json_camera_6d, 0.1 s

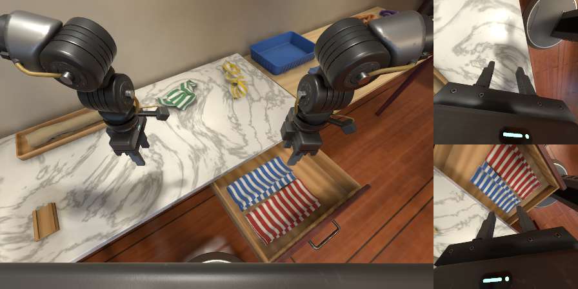R 199 23 540, 0 58 82, 0 82 -58, 45. L -202 23 539, 0 58 81, 0 81 -58, 47. Base. Head 0 54. Camera 1463, 0 -58 -81
{"right": {"position": [0.199, 0.023, 0.540], "rotation": [1.000, -0.001, 0.001, 0.001, 0.815, -0.579], "gripper": 0.045}, "left": {"position": [-0.202, 0.023, 0.539], "rotation": [1.000, -0.004, -0.003, 0.001, 0.815, -0.580], "gripper": 0.047}, "base": [0.000, 0.000, 0.000], "head": [0.001, 0.950]}

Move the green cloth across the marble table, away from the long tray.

{"right": {"position": [0.199, 0.023, 0.539], "rotation": [1.000, -0.001, 0.000, 0.001, 0.816, -0.578], "gripper": 0.045}, "left": {"position": [-0.202, 0.024, 0.538], "rotation": [1.000, -0.006, -0.002, 0.003, 0.815, -0.580], "gripper": 0.047}, "base": [0.009, 0.000, 0.108], "head": [0.004, 0.950]}
